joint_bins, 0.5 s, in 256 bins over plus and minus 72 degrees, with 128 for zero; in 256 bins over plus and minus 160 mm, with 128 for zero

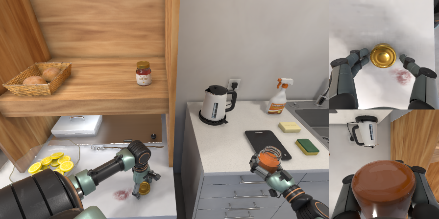R joints 40 -13 34 91 -53 161, 696 109 209, 46 89 1, -89 46 0, 0, tips 0 -9 134, 12 7 135, -12 8 135. L joints -10 41 100 40 -87 25, 373 430 17, 0 0 -100, -95 -32 0, 70, tips 0 44 145, 12 -43 147, -12 -43 147. Torso joints 886. Camera 119 62 763, 59 55 -59, 68 -73 0

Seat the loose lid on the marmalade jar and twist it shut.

128 128 128 128 128 128 0 128 128 128 128 128 128 128 128 128 128 128 128 128 128 128 99 128 116 128 128 139 128 128 140 128 128
